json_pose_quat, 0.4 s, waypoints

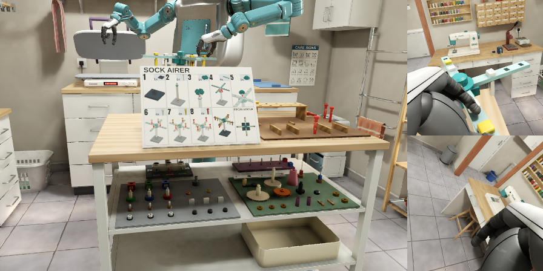R 377 -421 1235, 5 0 -100, 100 0 5, 27, tips 15 18 124, 15 76 125, 6 44 75. L 325 221 1186, -23 -54 -81, -86 51 -10, 19, tips 15 -22 125, 15 -69 125, 7 -43 74. Base. Camera 1550 1126 1208, -78 -57 -27, -59 80 2
{"right": {"position": [0.377, -0.421, 1.235], "rotation": [0.019, 0.705, 0.708, 0.019], "gripper": 0.027, "thumb": [0.015, 0.018, 0.124], "index": [0.015, 0.076, 0.125], "middle": [0.006, 0.044, 0.075]}, "left": {"position": [0.325, 0.221, 1.186], "rotation": [0.245, 0.458, -0.833, 0.192], "gripper": 0.019, "thumb": [0.015, -0.022, 0.125], "index": [0.015, -0.069, 0.125], "middle": [0.007, -0.043, 0.074]}, "base": [0.000, 0.000, 0.000]}

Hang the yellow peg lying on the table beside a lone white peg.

{"right": {"index": [0.015, 0.077, 0.125]}, "left": {"position": [0.326, 0.223, 1.195], "rotation": [0.245, 0.456, -0.834, 0.192], "gripper": 0.016, "thumb": [0.014, -0.024, 0.125], "index": [0.014, -0.070, 0.126], "middle": [0.007, -0.044, 0.074]}, "base": [-0.001, 0.000, 0.000]}
